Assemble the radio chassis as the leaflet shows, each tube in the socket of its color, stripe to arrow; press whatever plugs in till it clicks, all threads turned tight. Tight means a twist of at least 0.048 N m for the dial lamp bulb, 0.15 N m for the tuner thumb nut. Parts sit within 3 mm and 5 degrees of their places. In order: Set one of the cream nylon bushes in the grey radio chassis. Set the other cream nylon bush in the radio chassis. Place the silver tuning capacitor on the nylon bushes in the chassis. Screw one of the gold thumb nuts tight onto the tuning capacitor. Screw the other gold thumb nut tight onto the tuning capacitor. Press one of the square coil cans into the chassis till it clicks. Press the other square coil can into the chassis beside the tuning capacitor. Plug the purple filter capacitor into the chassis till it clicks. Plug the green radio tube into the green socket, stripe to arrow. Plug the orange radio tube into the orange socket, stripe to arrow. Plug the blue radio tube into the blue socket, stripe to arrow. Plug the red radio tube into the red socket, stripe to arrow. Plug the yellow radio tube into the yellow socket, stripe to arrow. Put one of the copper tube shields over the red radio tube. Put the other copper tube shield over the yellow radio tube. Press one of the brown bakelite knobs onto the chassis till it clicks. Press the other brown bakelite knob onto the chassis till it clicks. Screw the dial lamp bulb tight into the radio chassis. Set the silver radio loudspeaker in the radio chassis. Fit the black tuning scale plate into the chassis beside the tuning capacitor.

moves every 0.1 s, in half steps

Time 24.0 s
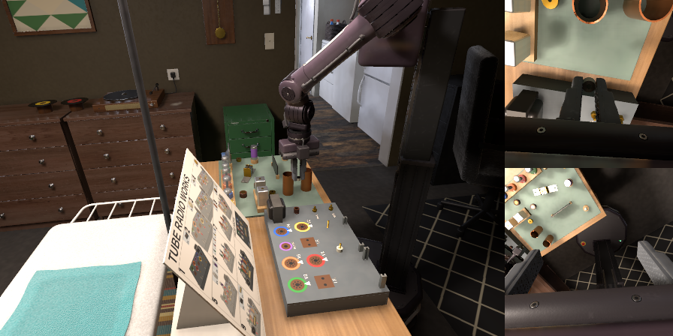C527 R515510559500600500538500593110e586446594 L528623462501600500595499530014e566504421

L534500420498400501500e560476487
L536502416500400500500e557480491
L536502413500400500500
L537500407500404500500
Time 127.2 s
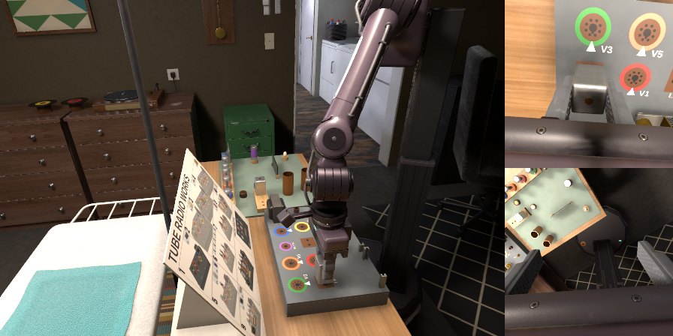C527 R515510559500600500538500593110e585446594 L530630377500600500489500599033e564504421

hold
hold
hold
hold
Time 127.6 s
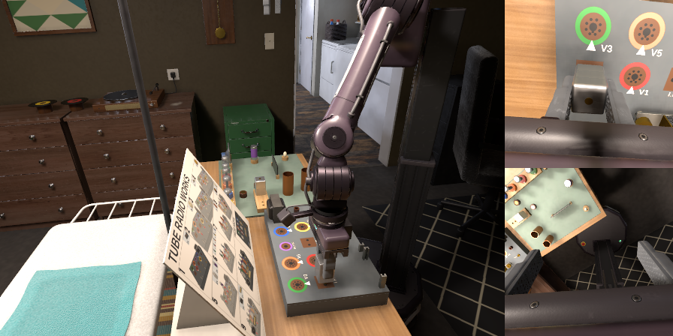C527 R515509559500600500538500593110e585446595 L530629377500600500489500599033e564504421

hold
L503500500
hold
L504504502
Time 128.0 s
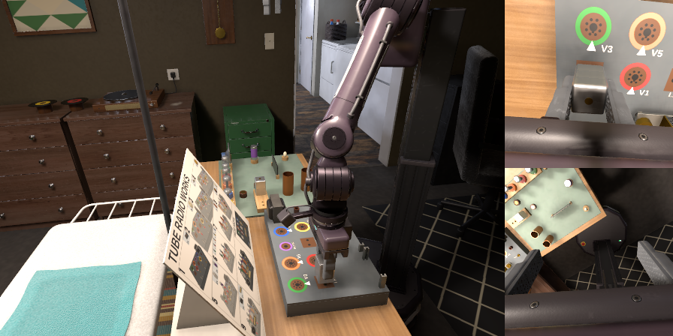C527 R515509559500600500538500593110e585446594 L530630377500600500489500599033e564504421

L504506502
hold
hold
L501498502
hold
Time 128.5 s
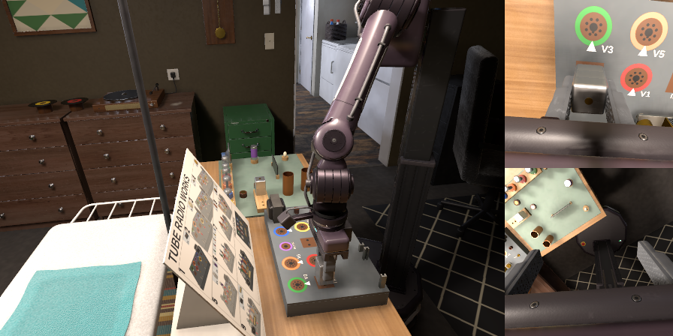C527 R515509559500600500538500593110e585446594 L530631377501600500489500599033e563505422

L501500502
L501506502
L501512502
L501516502
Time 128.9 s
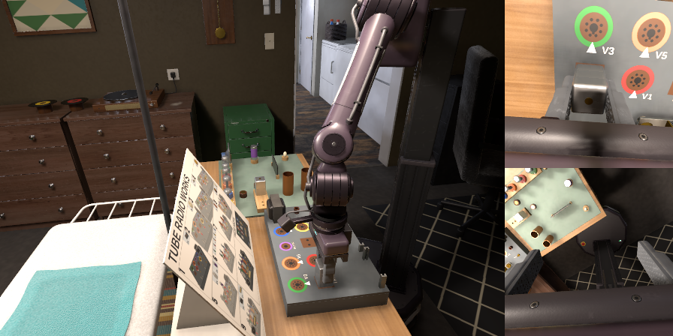C527 R515509559500600500538500593110e585446594 L530633377501600500489500599033e562506422

L501518502
L501524502
L501526502
L501528502
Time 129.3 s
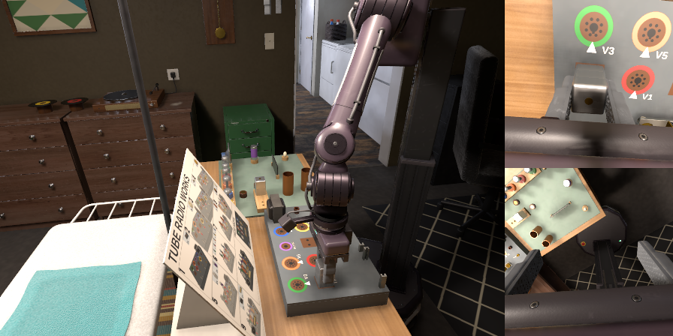C527 R516509561500600500538500593110e585446594 L531633377500600500489500599033e561508423

L501526502
L501514502
L500504503
L501500502
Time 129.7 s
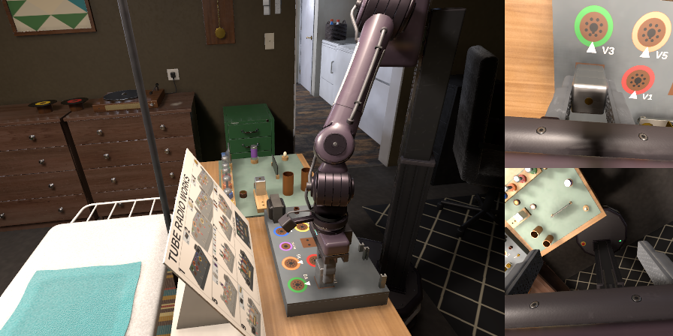C527 R515510559500600500538500593110e585446593 L531633377500600500489500599033e562507422

L501496502
L501496502500500500500
hold
hold
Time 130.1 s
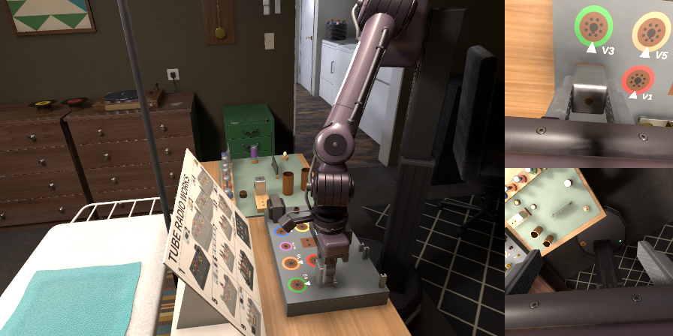C527 R515509559500600500538500593110e585446594 L531633377500600500489500599033e562506422

hold
hold
L501498502
L501500502500500500511
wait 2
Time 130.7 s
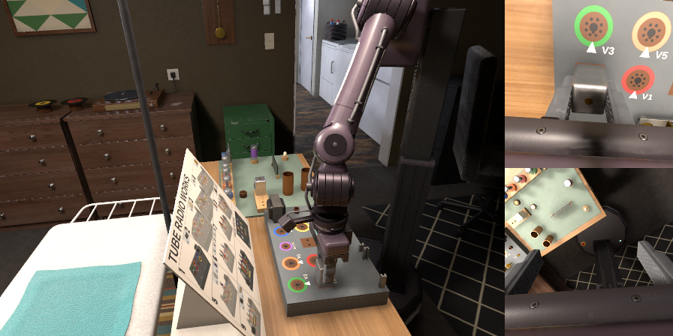C527 R515509559500600500538500593110e585446594 L531633377500600500489500599033e562506422

hold
hold
hold
L504494502
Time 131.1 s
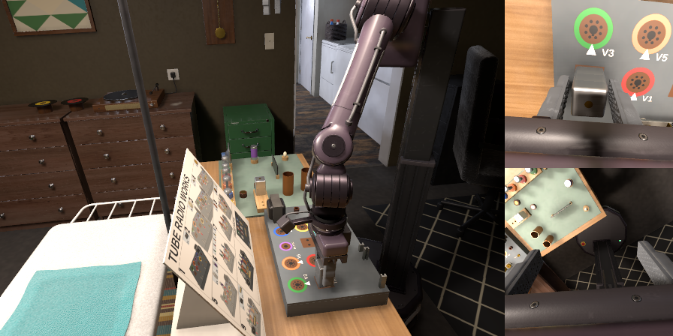C527 R515510559500600500538500593110e585446594 L530633377500600500489500599044e562506422

L504472502
L504448502
L504430502500500500503
L501424509
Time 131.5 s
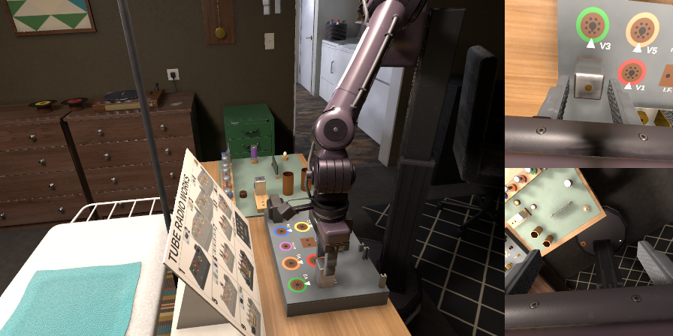C527 R515509559500600500538500593110e585446595 L530624377500600500489500599044e568500421

L493438532
L484458560
L473480593
L465494616
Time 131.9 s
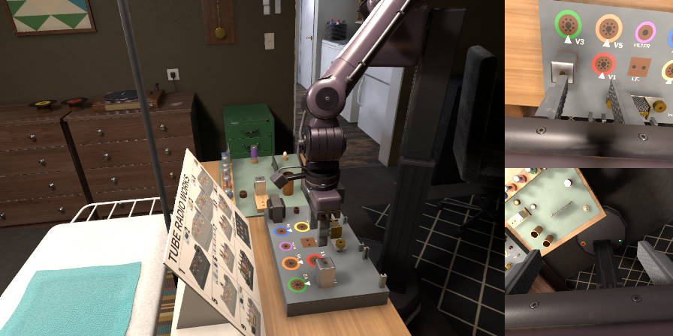C527 R515509559500600500538500593110e585446594 L526614390500600500489500599047e574492420

L464504626
L464510626
L462512625
L463512624
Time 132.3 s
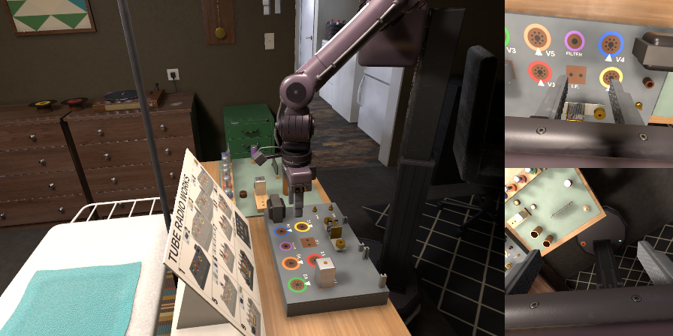C527 R515509559500600500538500593110e585446594 L518616417500600500489500599047e572494420

L463512624
L464512626
L464510626
L463510624
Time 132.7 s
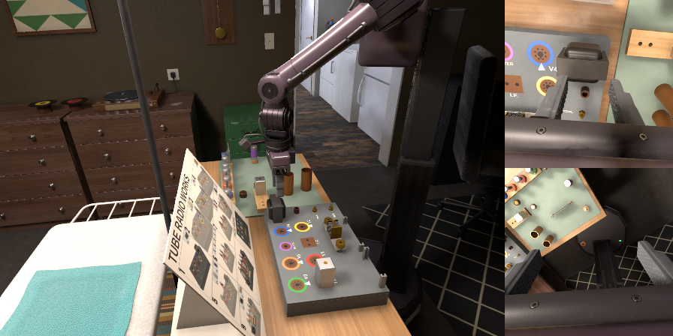C527 R515509559500600500538500593110e585446594 L510618441500600500489500599047e562502422

L463510624
L465512623
L468514614
L472520596
